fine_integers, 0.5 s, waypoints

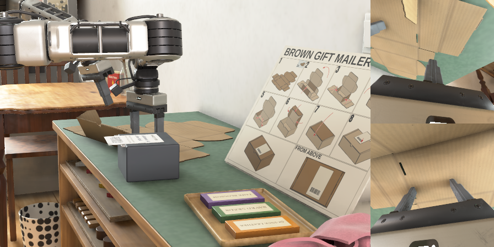R 455 -147 15, 1 0 -100, 1 100 0, 85. L 489 71 82, 31 -17 -94, 8 99 -15, 0. Base. Camera -436 -1244 340, 67 71 -20, 73 -68 1
45548,-14746,1483,82,31294,-4,8490,48860,7104,8196,853,28071,-2269,0,0,0,0

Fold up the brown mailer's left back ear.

45255,-14869,281,-1,31415,16,8500,52940,8631,2822,401,28636,-82,0,-6,9,3
